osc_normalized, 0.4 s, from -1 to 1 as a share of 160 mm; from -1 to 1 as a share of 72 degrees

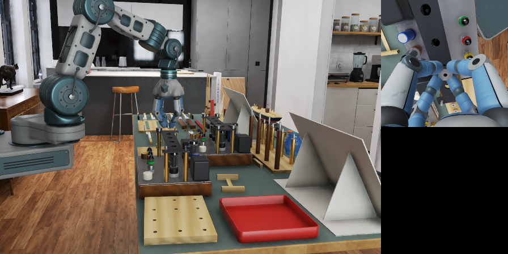R 489 -116 220, 1 0 -100, -14 99 0, 17, tips 0 -16 156, 18 0 156, 0 19 157, -17 0 157. Base. Camera -113 -1197 470, 53 82 -21, 84 -54 2

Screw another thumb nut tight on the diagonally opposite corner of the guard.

[-0.058, -0.434, 0.018, -0.001, 0.003, 0.217, 0.98, 0.000, 0.000, 0.000, 0.000, 0.000, 0.000, 0.000, 0.000, 0.000, 0.000, 0.000, 0.000, 0.000, 0.000, 0.000]
